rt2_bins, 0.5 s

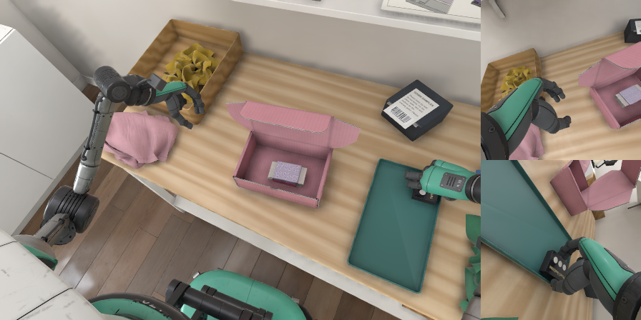R 573 -431 26, 35 -4 -94, 12 99 0, 52, tips 13 14 124, 23 80 125, 6 81 125, -10 40 63, -21 39 57. L 540 163 189, -16 -34 -93, -99 1 17, 40, tips 15 -20 124, 23 -74 125, 6 -74 125, -10 -40 66, -22 -39 60. Base. Camera 214 -214 776, 36 32 -88, 34 -92 -19

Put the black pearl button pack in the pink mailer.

0 128 128 128 128 128 128 99 129 123 128 128 129 128 128 129 128 128 128 129 128 128 129 128 128 128 128 128 128 151 128 128 128 128 128 128 128 128 128 128 128 128 128 128 128 128 128 128
